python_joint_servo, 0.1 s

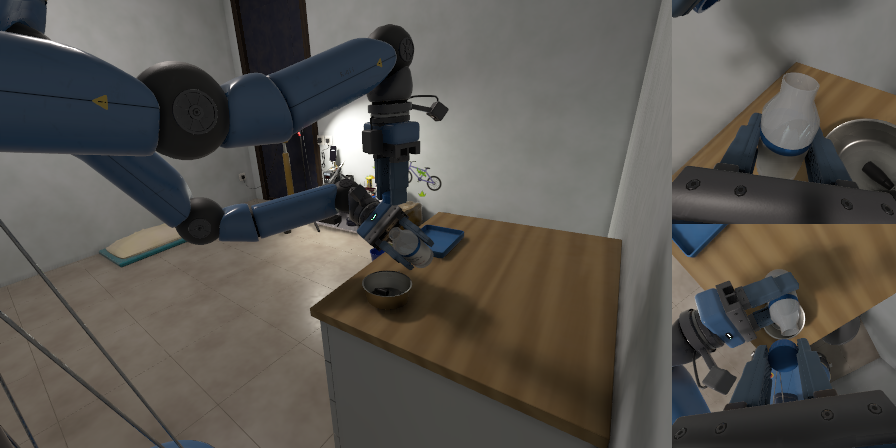R joints -32 70 37 0 -107 -168, 645 142 213, 0 0 -100, 34 -94 0, 31. L joints 13 28 69 70 -77 56, 691 144 95, 46 -83 -31, -72 -15 -68, 48. Torso joints 525. Camera 501 -415 386, 7 93 -36, 99 -11 -8
right.servo_j([-0.564, 1.223, 0.640, 0.000, -1.861, -2.928])
right.gripper.move(0.031)
left.servo_j([0.220, 0.481, 1.203, 1.217, -1.338, 0.975])
left.gripper.move(0.048)
torso.move(0.525)

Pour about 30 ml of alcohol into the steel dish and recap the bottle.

right.servo_j([-0.564, 1.223, 0.639, 0.001, -1.860, -2.928])
right.gripper.move(0.025)
left.servo_j([0.216, 0.473, 1.176, 1.238, -1.261, 0.785])
left.gripper.move(0.042)
